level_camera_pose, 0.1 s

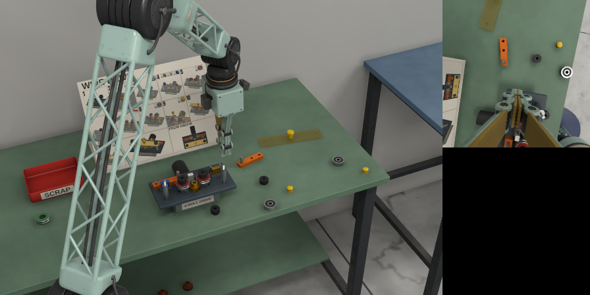R -31 1169 1497, 0 100 0, 39 0 -92, 0. Base. Camera 1298, -2 61 79, 100 4 0
R492792624500600500539500408000 B500500500

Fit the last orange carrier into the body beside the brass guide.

R494792627501600500530500405023
